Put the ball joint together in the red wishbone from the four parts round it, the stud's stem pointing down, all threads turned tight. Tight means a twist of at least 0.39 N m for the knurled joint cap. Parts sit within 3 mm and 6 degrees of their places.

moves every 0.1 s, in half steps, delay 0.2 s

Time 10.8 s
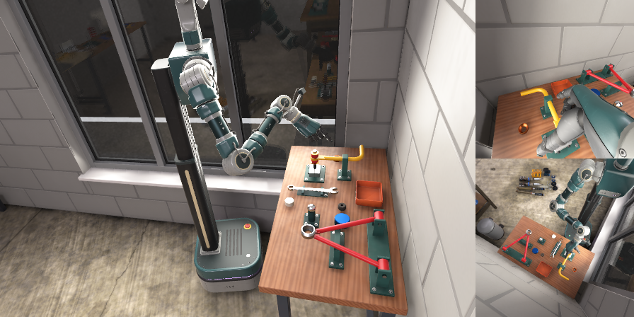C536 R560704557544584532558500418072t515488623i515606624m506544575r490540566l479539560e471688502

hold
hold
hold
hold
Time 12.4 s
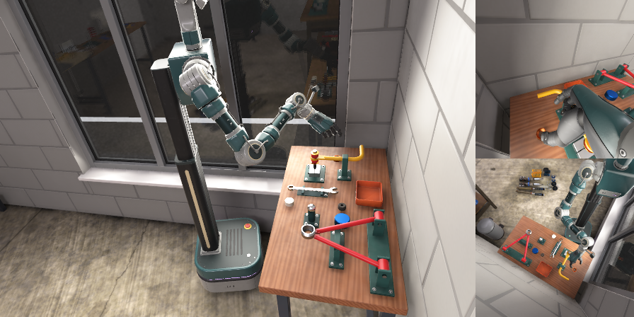C536 R576710568544584532558500418041t515509625i515586625m506544575r490540566l479539560e482688516

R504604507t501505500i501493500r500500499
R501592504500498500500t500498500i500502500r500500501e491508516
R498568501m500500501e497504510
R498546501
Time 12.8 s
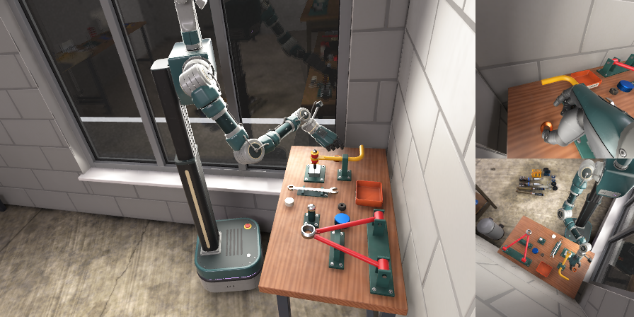C536 R580734571544584532558501418034t515512625i516580626m506544574r490540566l479539560e480692522

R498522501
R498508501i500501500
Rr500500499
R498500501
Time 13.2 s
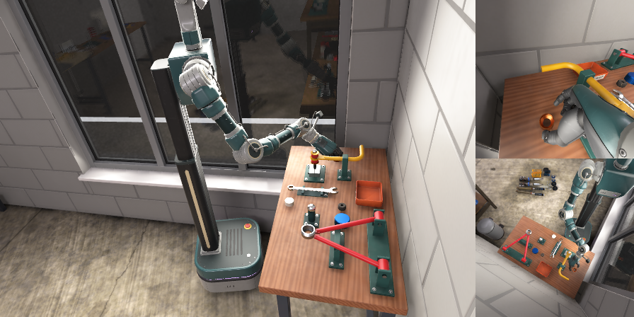C536 R580742571544584532558501419038t515511625i515583625m506544575r490540567l479539560e480692523

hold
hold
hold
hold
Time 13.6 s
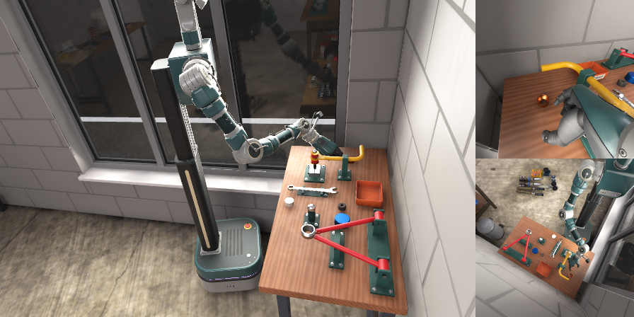C536 R580742571544584532558501419038t515510625i515583625m506544575r490540566l479539560e480692524

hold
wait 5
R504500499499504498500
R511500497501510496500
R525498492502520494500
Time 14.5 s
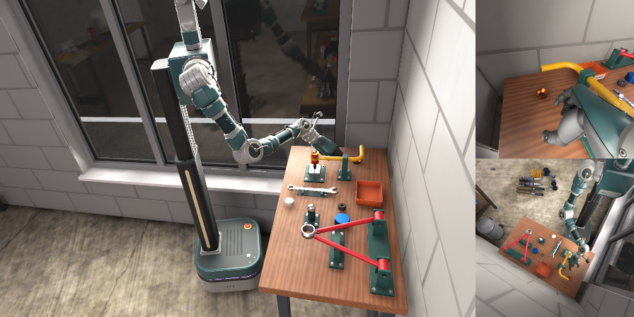C536 R580742571544584532558501419038t515510625i515583625m506544575r490540566l479539560e480692524

R539498488502528492500
R547498486503534490500
R548500484503536490500
R548498484503536490500
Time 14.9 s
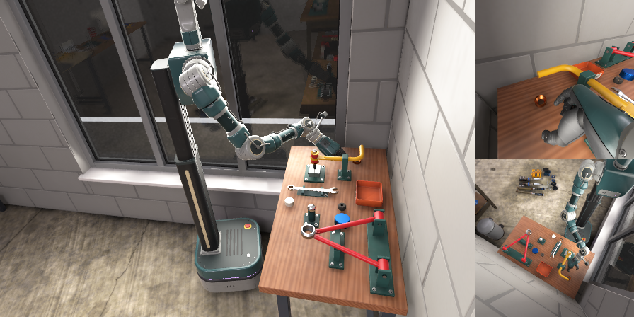C536 R588742568553581525543499410038t515510625i515583625m506544575r490540566l479539560e484691532

R545498485502534492500
R536498489502528492500
R525498492502520494500
R512498495501510496500
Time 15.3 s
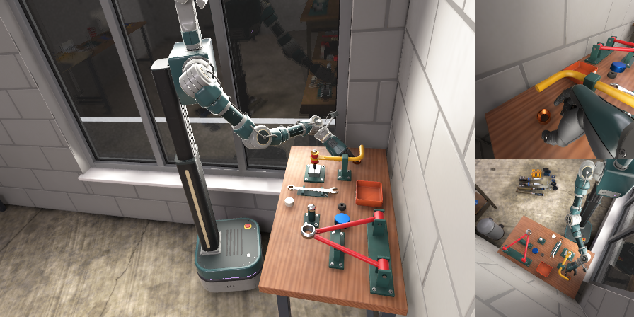C536 R596742565561578514523499403038t515510625i515583625m506544575r490540566l479539560e490688541

hold
R498498499500502500500
hold
hold
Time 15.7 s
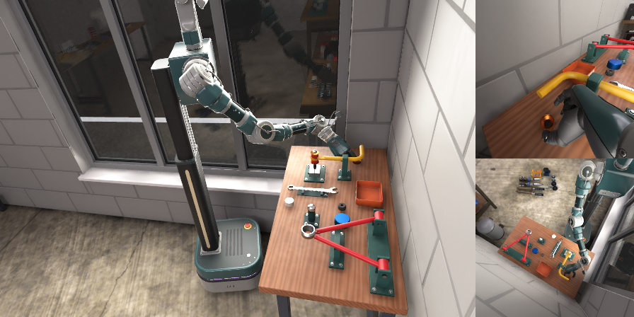C536 R599742564564576511516500401038t515510625i515583625m506544575r490540566l479539560e494685545

R498500501
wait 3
R501508504e513488506
R505518505t500501500i500497500e522480512
R511526505t500504500i500495500e528474520
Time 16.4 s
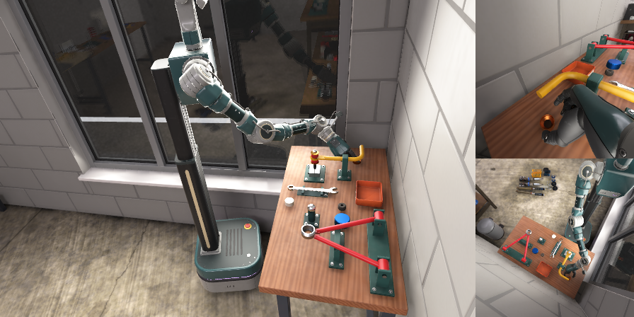C536 R599742564564576510516500401038t515510625i515583625m506544575r490540566l479539560e494684546

R513528506e530470529
R511526505t500504500i500495500e528468536
R507520504t500504500i500495500e523468537
R501510502i500495500e514480524
